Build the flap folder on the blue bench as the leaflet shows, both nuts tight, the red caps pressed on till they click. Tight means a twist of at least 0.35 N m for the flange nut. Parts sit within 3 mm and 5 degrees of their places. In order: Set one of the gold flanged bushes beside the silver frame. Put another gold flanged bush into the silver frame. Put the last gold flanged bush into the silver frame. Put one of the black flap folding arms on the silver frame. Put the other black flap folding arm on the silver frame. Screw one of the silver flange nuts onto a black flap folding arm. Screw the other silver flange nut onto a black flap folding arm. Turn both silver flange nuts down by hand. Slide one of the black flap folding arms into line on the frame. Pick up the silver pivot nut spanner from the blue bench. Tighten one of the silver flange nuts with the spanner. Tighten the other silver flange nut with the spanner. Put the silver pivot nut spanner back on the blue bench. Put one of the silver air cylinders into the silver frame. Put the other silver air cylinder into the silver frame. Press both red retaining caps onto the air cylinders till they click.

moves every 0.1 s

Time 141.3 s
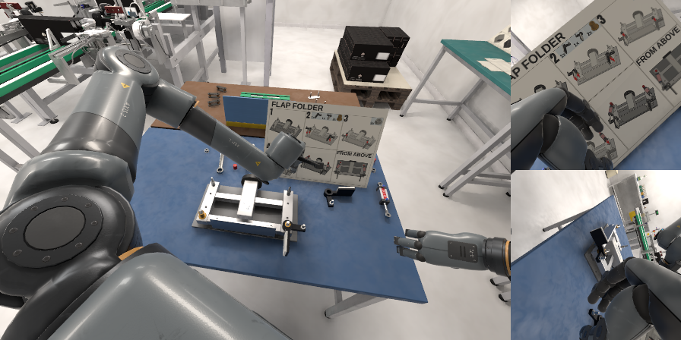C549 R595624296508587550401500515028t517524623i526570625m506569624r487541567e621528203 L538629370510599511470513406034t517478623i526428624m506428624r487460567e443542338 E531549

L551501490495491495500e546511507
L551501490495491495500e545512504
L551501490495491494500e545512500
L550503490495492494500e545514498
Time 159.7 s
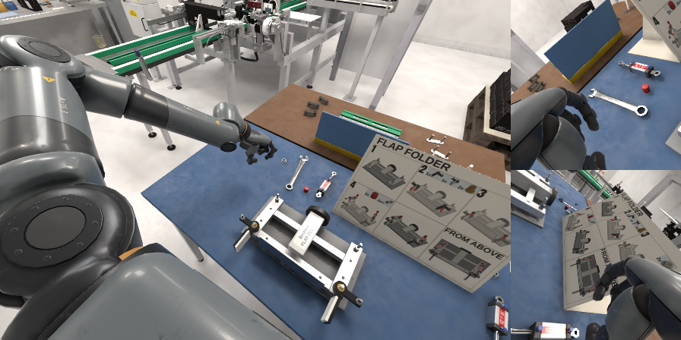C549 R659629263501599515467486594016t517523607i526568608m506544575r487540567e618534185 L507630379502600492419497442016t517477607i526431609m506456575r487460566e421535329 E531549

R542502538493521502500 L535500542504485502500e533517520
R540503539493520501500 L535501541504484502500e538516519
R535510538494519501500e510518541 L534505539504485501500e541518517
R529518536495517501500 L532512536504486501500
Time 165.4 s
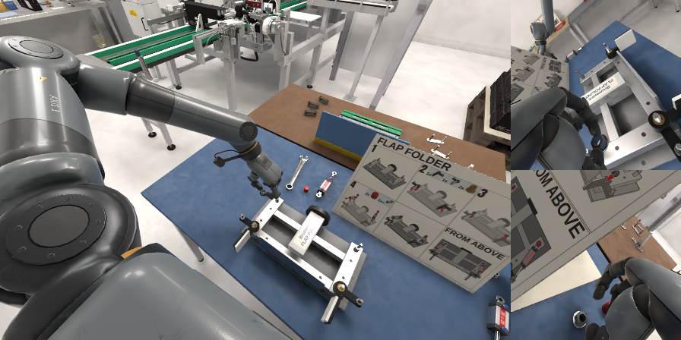C549 R676654291499600500510500600017t517522608i526570609m506544575r487540567e624557217 L507630339500600502416499554008t517472608i525440610m506455563r486457556e419534327 E531549

L484502458499527500500e497502498
L485508461499526500500e501502501
L487516465499523501500
L492520475500517501500
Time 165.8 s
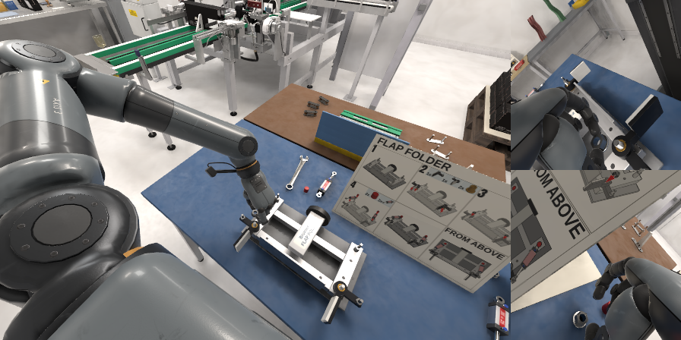C549 R676654291499600500510500600017t517522608i526570609m506544575r487540567e624557217 L501635324500600501441499580008t517472608i525440610m506455563r486457556e419536327 E531549

L496521487500508500500
L498516496499503500500
L499507499
hold
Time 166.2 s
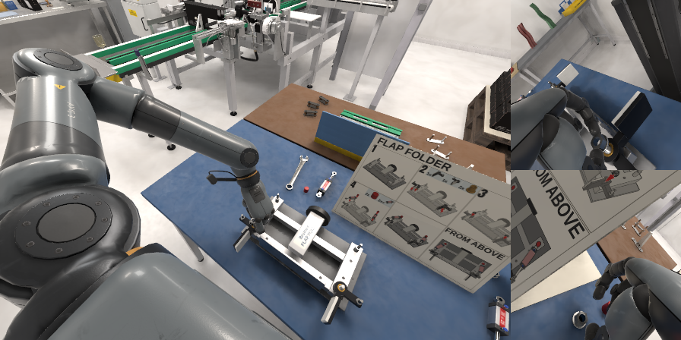C549 R676654291499600500510500600017t517522608i526570609m506544575r487540567e624557217 L500640321500600500445500583008t517472608i525440610m506455563r486457556e421539329 E531549

hold
hold
hold
L501502501501500498500
L501504502501500496500
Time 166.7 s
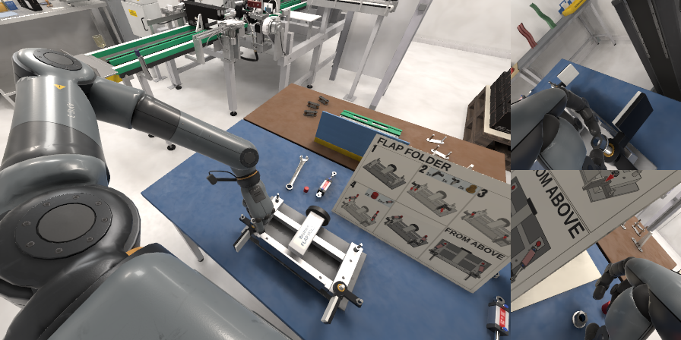C549 R676654291499600500510500600017t517522608i526570609m506544575r487540567e624557217 L501640322501600501445500583008t517472608i525440610m506455563r486457556e421539329 E531549

L501507501
L500509500500500499500
L500508500500501499500
L500506500500502500500
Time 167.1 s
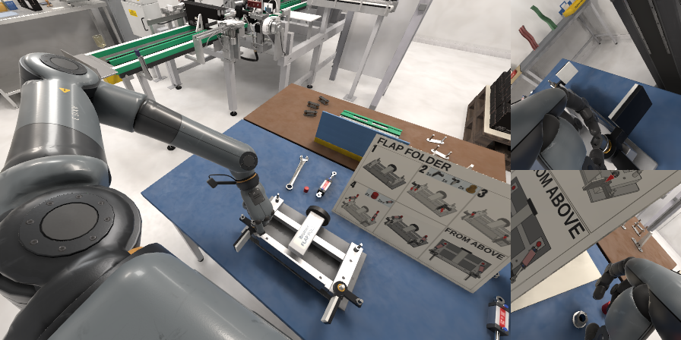C549 R676654291499600500510500600017t517522608i526570609m506544575r487540567e624557217 L501643322504600501445501583008t517472608i525440610m506455563r486457556e421541330 E531549

L500504499500506500500
L500501499500510500500
L500501499500514500500
L500501499500516500500
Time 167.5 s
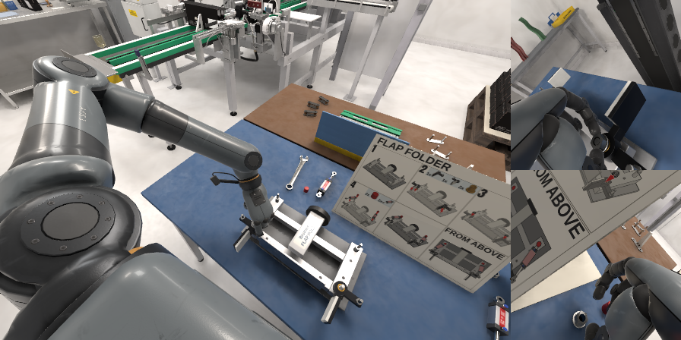C549 R676654291499600500510500600017t517522608i526570609m506544575r487540567e624557217 L501644322504600501455501589008t517471608i525440610m506455563r486457556e424543331 E531549

L500501499500517500500e514502507
L500501499500518500500
L500501499500517500500
L501501499500514500500
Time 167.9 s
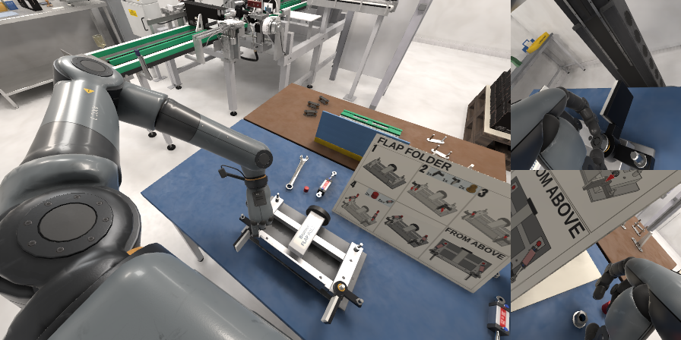C549 R676654291499600500510500599017t517522608i526570609m506544575r487540567e624556217 L501644321504600500479501598008t517472608i525440610m506455563r486457556e429543334 E531549

L501501499500511500500
L501501499500508500500
hold
hold
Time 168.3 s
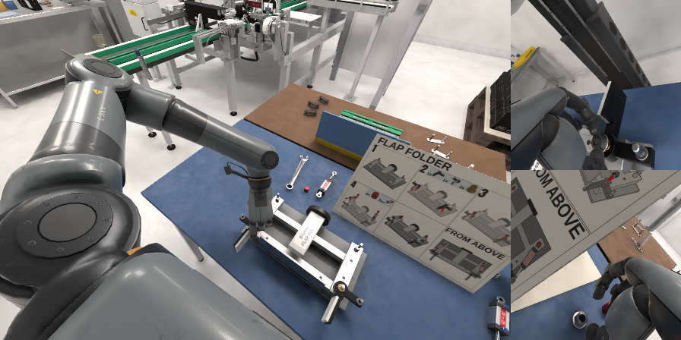C549 R676654291499600500510500600017t517522608i526570609m506544575r487540567e624556217 L501644321504600499493501600008t517472608i525440610m506455563r486457556e432544335 E531549

Lt501496498i500505497
Lt500498499i500502499
R501500499500501500500 Lt500501500i500499500
Lt500502500
R500500501 Lt500503500i500497500
R499500501 Lt500504500i501494500m500500502r500501502
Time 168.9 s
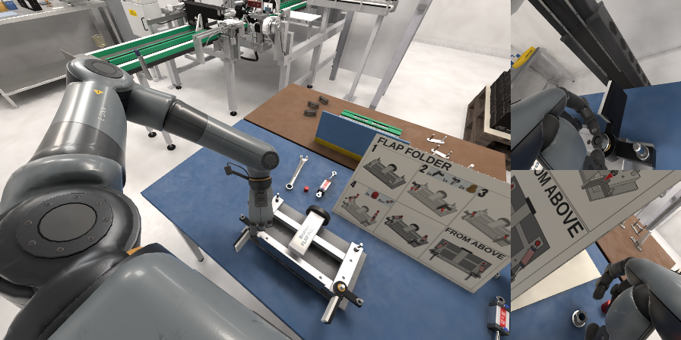C549 R676654291499600500511500599017t517522608i526570609m506544575r487540567e624556217 L502644321504600499493501600010t517473608i525439610m506455563r486457556e432545335 E531549

Lt500505500i501492500m500501506r500501505
Lt500502500m500502507r500501505
Li500497499m500501507r500501505
Lt500499500m500500505r500501505
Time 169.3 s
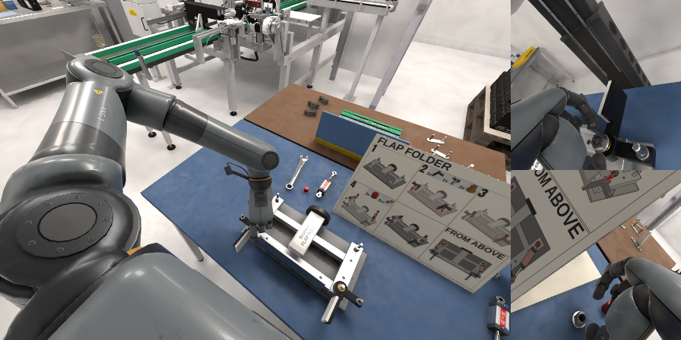C549 R676654291499600500511500599017t517522608i526570609m506544575r487540567e624556217 L502644321504600499493501600017t517477608i526431609m506457571r487458562e432545335 E531549

L500498500m500499504r500501504
L499492500r500501503
L499484500
L500476500
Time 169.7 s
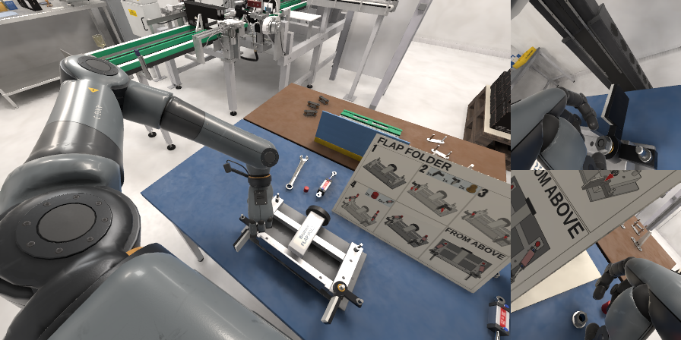C549 R676654291499600500511500599017t517522608i526570609m506544575r487540567e624556217 L501641321504600499493501600017t517477608i526431609m506456575r487460566e430543334 E531549

L500472500e494486496
L500475499e495485496
L500483500
L500492500
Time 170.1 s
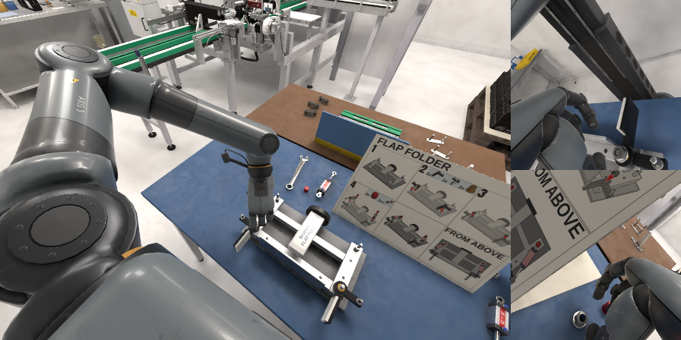C549 R676654291499600500511500599017t517522608i526570609m506544575r487540567e624557217 L501631321504600499493501600017t517477608i526431609m506456575r487460566e428538333 E531549

hold
L500500500
hold
R500501500
R500505500
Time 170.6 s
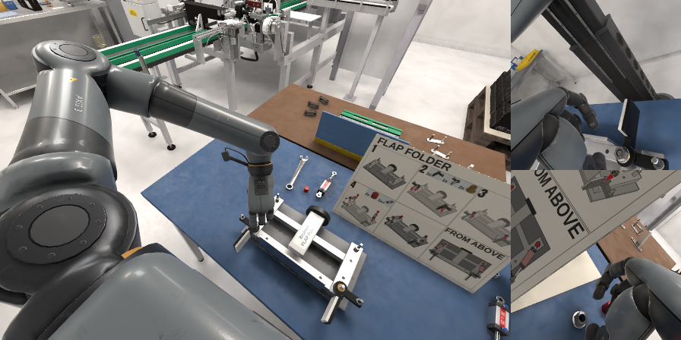C549 R676654291499600500511500599017t517522608i526570609m506544575r487540567e624557217 L501630321504600499493501600017t517477608i526431609m506456575r487460566e428537333 E531549

R499511500
R500516500
R500518501
R500515501
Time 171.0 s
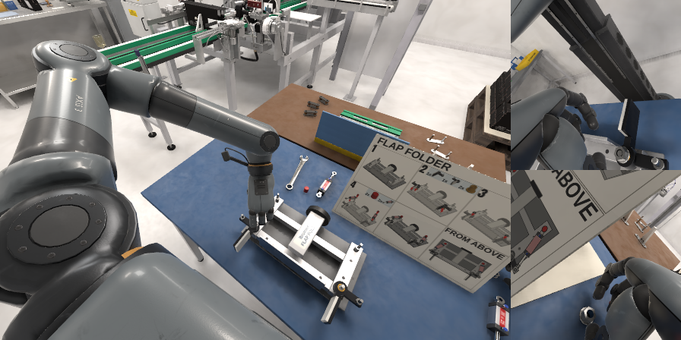C549 R676660291499600500511500599017t517522608i526570609m506544575r487540567e623562219 L501630321504600499493501600017t517477608i526431609m506456575r487460566e428537333 E531549

R499511500501499499500
hold
R500501500500500500500
hold
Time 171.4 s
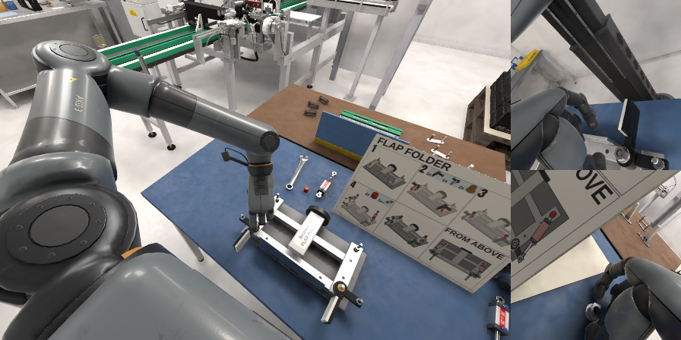C549 R676663291499600500510500599017t517522608i526570609m506544575r487540567e622565220 L501630321504600499493501600017t517477608i526431609m506456575r487460566e428537333 E531549

hold
Rt500503500i500497500
Rt500505500i500495500
hold
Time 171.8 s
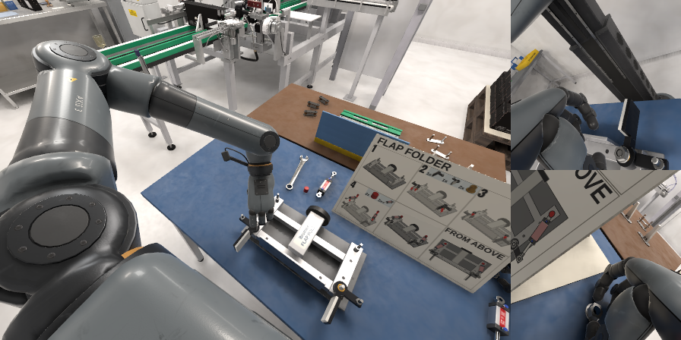C549 R676664291499600500510500599014t517525608i526567609m506544575r487540567e622565220 L501630321504600499493501600017t517477608i526431609m506456575r487460566e428537333 E531549

Rt500503500i500495500
Ri500495500
Rt500502500i500495500
Rt500503500i500495500
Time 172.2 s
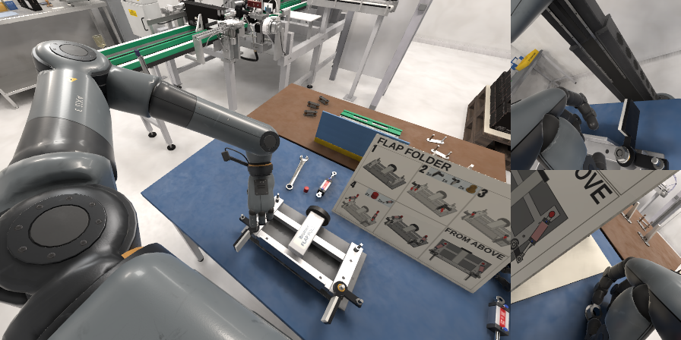C549 R676663291499600500510500599007t518528608i525561609m506544575r487540567e622565220 L501630321504600499493501600017t517477608i526431609m506456575r487460566e428537333 E531549

Rt500499500i500499500
Rt500501498i500498498m500500499r500500499
Rt501504497i500496497m500500497r500500497
R500499500t501506497i500495497
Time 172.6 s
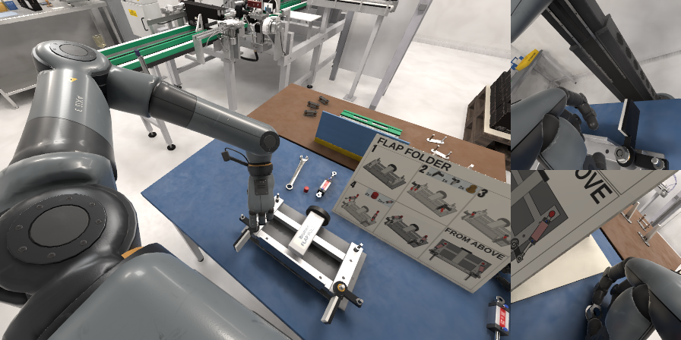C549 R676664291499600500510500599007t517528607i525561609m506544573r487540565e622565220 L501630321504600499493501600017t517477608i526431609m506456575r487460566e428537333 E531549

R500491500m500500497r500500497
R501480499t501506498i500493497m500500497r500500497
R504467497m500500497r500500497
R507458494m500500497r500500497
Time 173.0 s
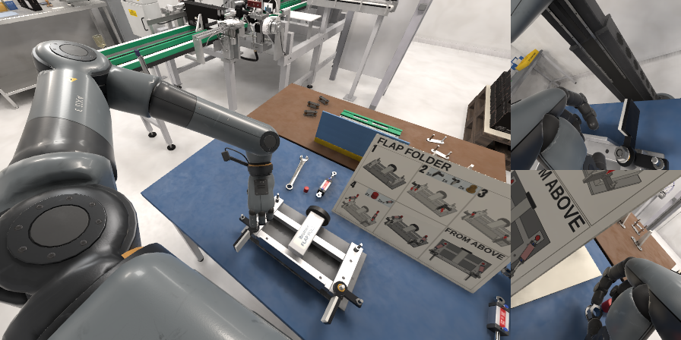C549 R677653290500600500510500599007t517528608i525561609m506544569r487540561e624558217 L501630321504600499493501600017t517477608i526431609m506456575r487460566e428537333 E531549

R510453490
R510452486500498500500m500500497r500500497
R501456479500495500500e499465479
R488463472500491501500m500500497r500501498e497469470
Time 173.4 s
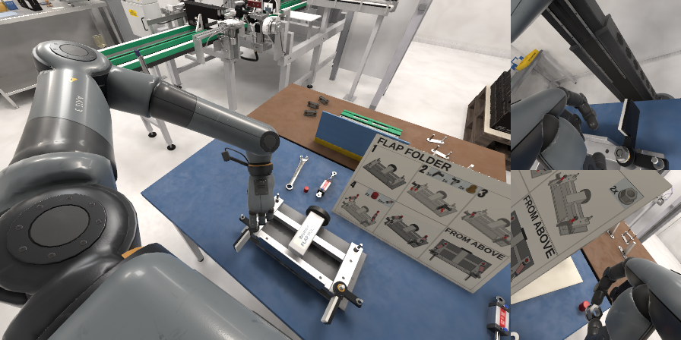C549 R680636284500600500507500600007t517528608i525561609m506544566r487540558e624544209 L501630321504600499493501600017t517477608i526431609m506456575r487460566e428537333 E531549

R474476468500487501500e495480462
R465489465500484501500e492485461
R461495465499483501500m500501498r500501499
R459497466499482501500
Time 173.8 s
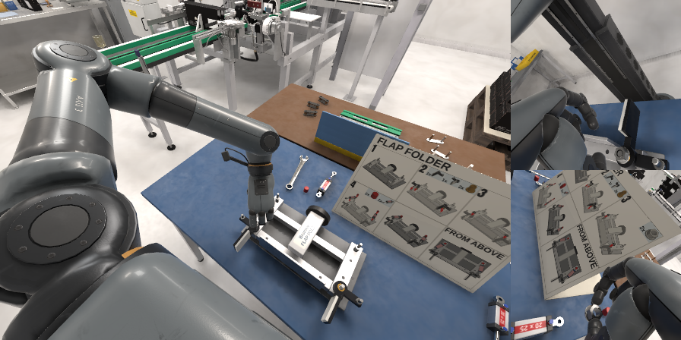C549 R664628268500600500482500598007t517528608i525561609m506545564r487542557e621535193 L501630321504600499493501600017t517477608i526431609m506456575r487460566e428537333 E531549

R458497467500482501500
R457497470500482501500
R454497479499482500500
R450498490499481500500
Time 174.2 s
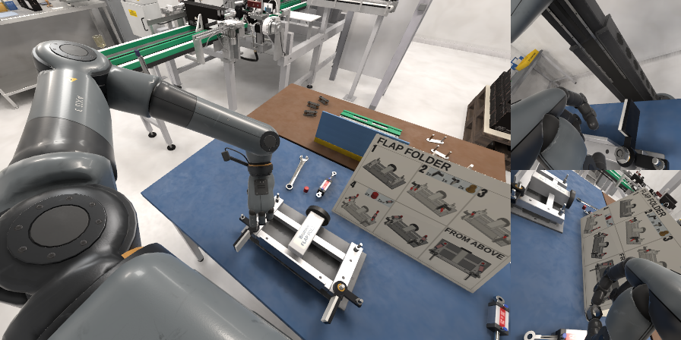C549 R645627257501600500457500590007t517528608i525561609m506545563r487542557e615531180 L501630321504600499493501600017t517477608i526431609m506456575r487460566e428537333 E531549

R448497500500481501500
R447497507500482501500
R448497512499482501500
R449497515499482501500
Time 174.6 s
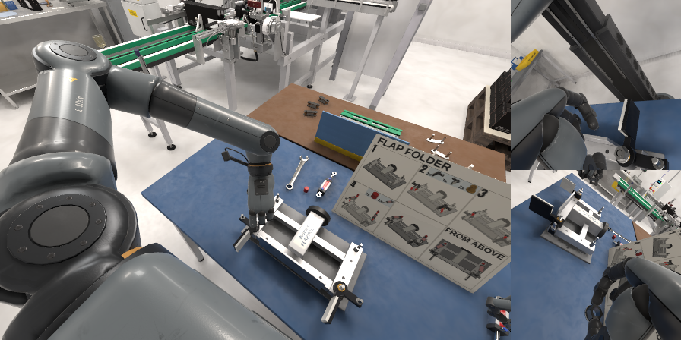C549 R622625260500600500434500575007t517528608i525561609m506545563r487542557e613530176 L501630321504600499493501600017t517477608i526431609m506456575r487460566e428537333 E531549

R449497517500483501500
R449498517500483501500
R450497517500483501500
R449496517500483501500e510501522
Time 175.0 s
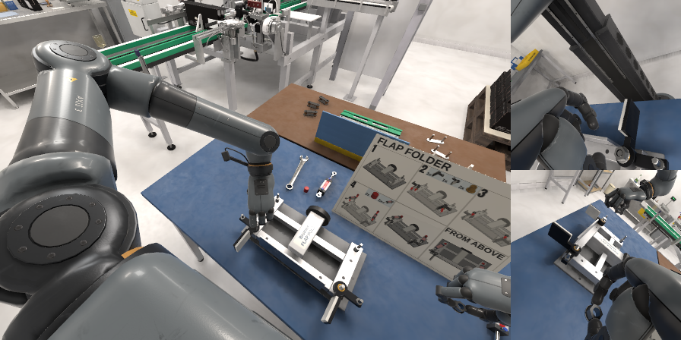C549 R600624267500600500417500556007t517528608i525561609m506545563r487542557e616531182 L501630321504600499493501600017t517477608i526431609m506456575r487460566e428537333 E531549

R449496517500483500500e510498527
R449497517500484500500e511501530
R449497517500484501500e510503535
R449497516500483501500
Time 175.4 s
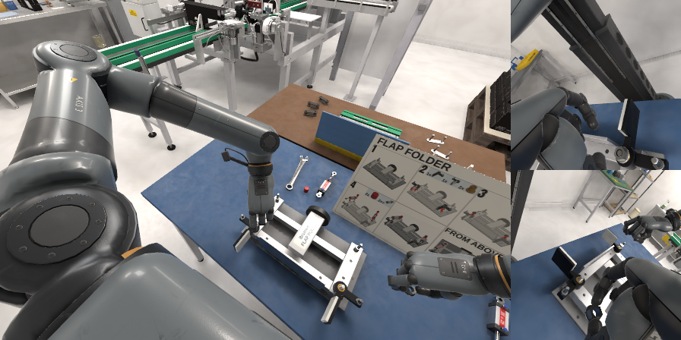C549 R581623273500600500407500537007t517528608i525561609m506545563r487542557e621531195 L501630321504600499493501600017t517477608i526431609m506456575r487460566e428537333 E531549

R449496517500483500500
R449496517501484500500
R453496516501485500500
R458496514500487501500
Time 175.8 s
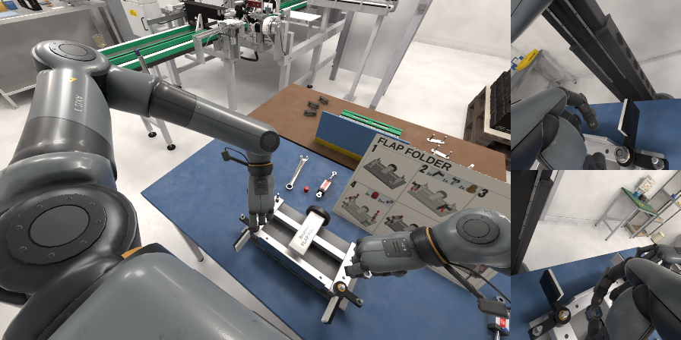C549 R560621280501600500401501512007t517528608i525561609m506545563r487542557e623532215 L501630321504600499493501600017t517477608i526431609m506456575r487460566e428537332 E531549

R468497510500490501500
R479499506500493501500
R490499502501496500500
R497499500501499500500
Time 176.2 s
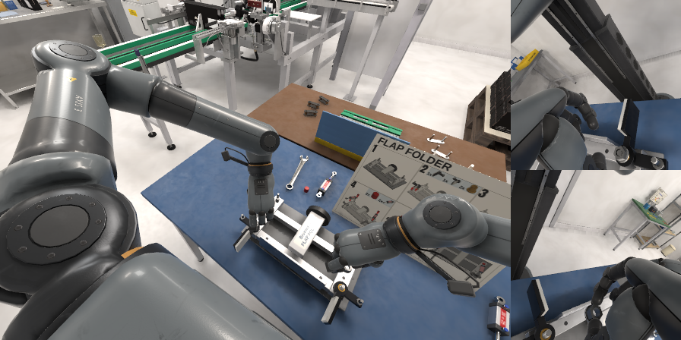C549 R550621283500600500400500501007t517528608i525561609m506545563r487542557e621532226 L501630321504600499493501600017t517477608i526431609m506456575r487460566e428537332 E531549

hold
hold
L500499500
R500496500e500495501 L500496500e500496500
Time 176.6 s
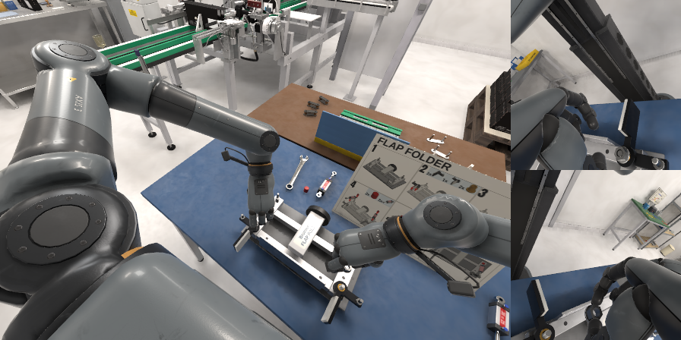C549 R550621283500600500400500501007t517528608i525561609m506545563r487542557e621533226 L501630321504600499493501600017t517477608i526431609m506456575r487460566e428537333 E531549

R500490500e500489501 L500490500e500490500
R500484500e500483501 L500484500e500483500
R500478499e500479500 L500478500e499479500
R500473500e500475499 L500472500e498476499
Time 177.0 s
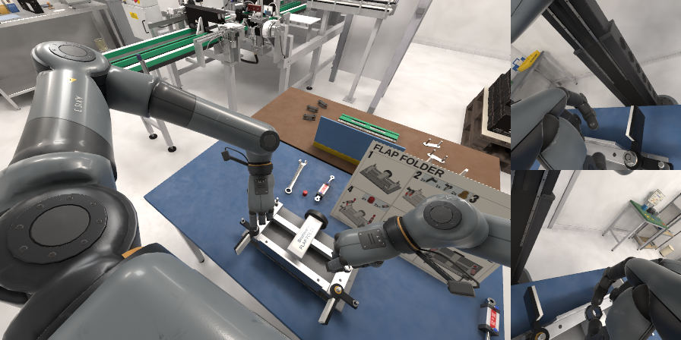C549 R550621283500600500400500501007t517528608i525561609m506545563r487542557e621532226 L501630321504600499493501600017t517477608i526431609m506456575r487460566e427538332 E531549

R500472500e500475499 L500472499e498475499
R500475500e500476499 L500475499e500476499
R500479500e500479500 L500480500e500479500
R500480500e500480500 L500480500e500480500
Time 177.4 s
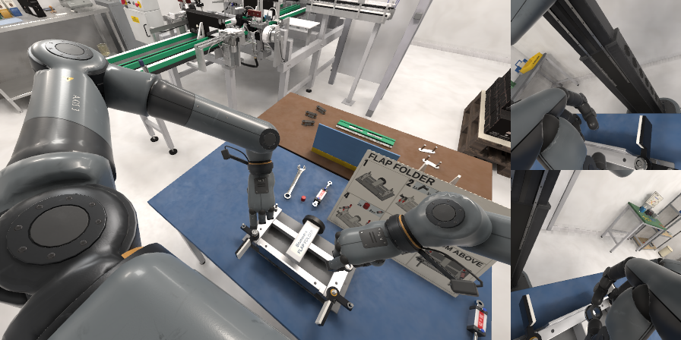C549 R550619284500600500400500501007t517528608i525561609m506545563r487542557e621532226 L502628321504600499493501600017t517477608i526431609m506456575r487460566e427537332 E531549

R500480500e500480500 L500480500e500480500
R500481500e500480501 L499481500e500480500
R500480499e500480501 L499480500e500479500
R500478499e500478500 L500478500e500478500
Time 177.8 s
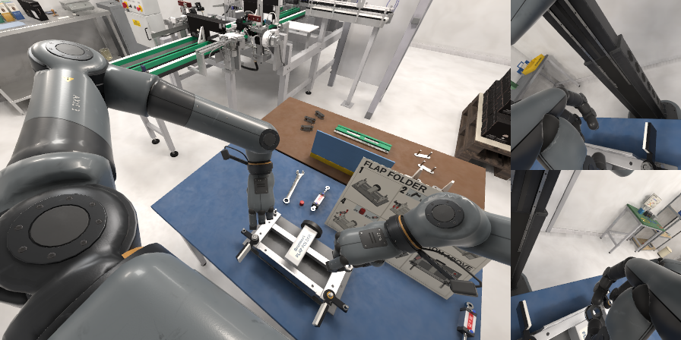C549 R550620283500600500400500501007t517528608i525561609m506545563r487542557e621533226 L501629321504600499493501600017t517477608i526431609m506456575r487460566e427538332 E531549

R500479500e500479501 L500479500e501479500
R500485500t503506498r500501500e500481503 L500485500e502481501
R500492500 L500492500e501490501
Le500495500
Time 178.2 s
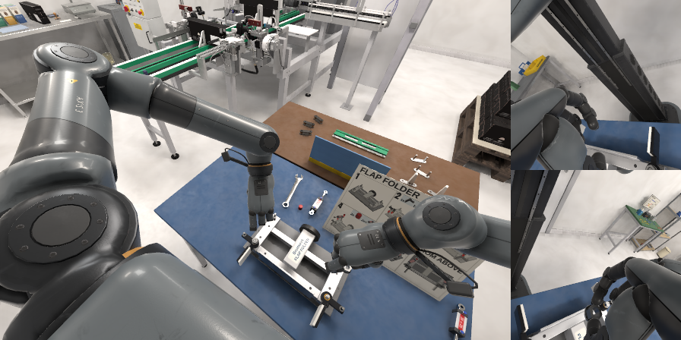C549 R550621284500600500400500501008t518528608i525561609m506545563r486543557e621532227 L501631321504600499493501600017t517477608i526431609m506456575r487460566e428538333 E531549

hold
hold
hold
hold
R501509498
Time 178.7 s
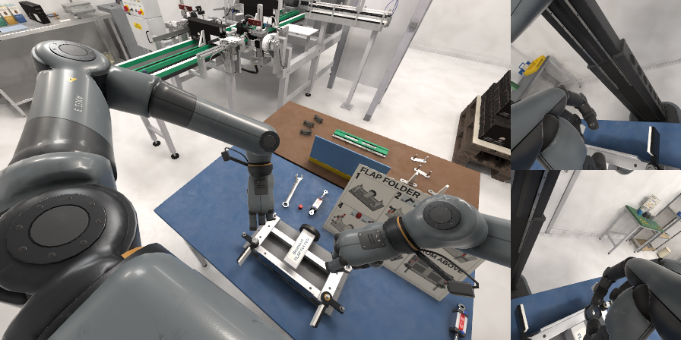C549 R550621283500600500400500501008t518528608i525561609m506545563r486543557e621532226 L501630321504600499493501600017t517477608i526431609m506456575r487460566e428537333 E531549

R502521497
R503534496
R504544495
R505551494
